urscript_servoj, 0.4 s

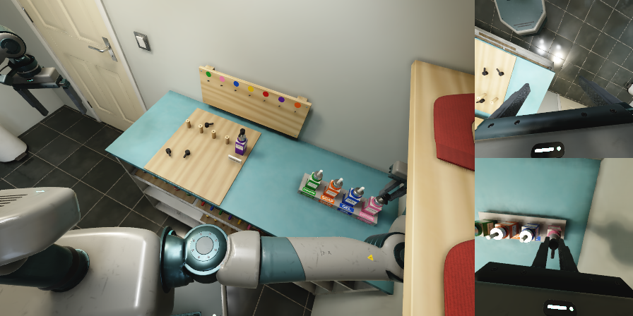R joints 84 101 -74 60 -94 99 -6, 247 -912 169, 0 0 -100, -58 -81 0, 23. L joints 117 41 -102 86 -70 97 -136, 640 290 307, 0 0 -100, 0 100 0, 128. Torso joints 706. Base. Camera -26 -279 894, 56 -9 -82, -11 -99 4
servoj([1.4694, 1.7689, -1.2936, 1.0441, -1.6449, 1.7307, -0.1090]) # right
rq_move(209) # right
servoj([2.0497, 0.7229, -1.7881, 1.5096, -1.2225, 1.6979, -2.3707]) # left
rq_move(0) # left
set_torso([0.706])
set_base([0.000, 0.000, 0.0000])

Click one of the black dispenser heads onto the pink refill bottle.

servoj([1.4584, 1.7702, -1.3495, 1.0389, -1.6078, 1.6793, -0.1116]) # right
rq_move(255) # right
servoj([2.0503, 0.7170, -1.7879, 1.5045, -1.2214, 1.7001, -2.3700]) # left
set_torso([0.705])
set_base([0.000, 0.000, 0.0002])
